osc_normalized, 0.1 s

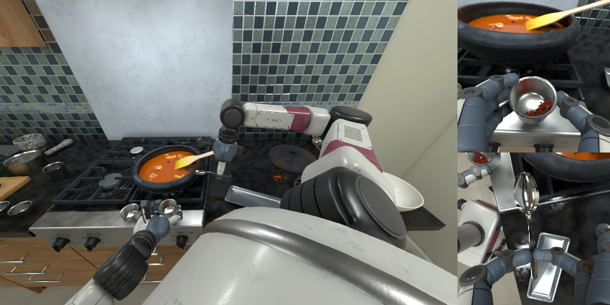R 362 -393 1083, 12 14 -98, 51 -86 -6, 0, tips 0 -12 129, 23 87 141, 0 6 131, -23 87 140. L 464 -214 997, 53 -74 -41, -81 -58 0, 58, tips 0 37 145, 23 -28 146, 0 -38 147, -23 -33 147. Camera 92 -72 1472, 48 -67 -57, -81 -58 0

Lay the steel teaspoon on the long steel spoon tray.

[-0.084, -0.083, -0.080, -0.017, -0.005, -0.029, 1.00, 0.000, 0.000, 0.000, 0.000, 0.000, 0.000, 0.000, 0.000, 0.000, 0.000, 0.000, 0.000, 0.003, -0.008, -0.040, 0.000, 0.000, 0.000, 0.33, 0.000, 0.000, 0.000, 0.000, 0.000, 0.000, 0.000, 0.000, 0.000, 0.000, 0.000, 0.000]
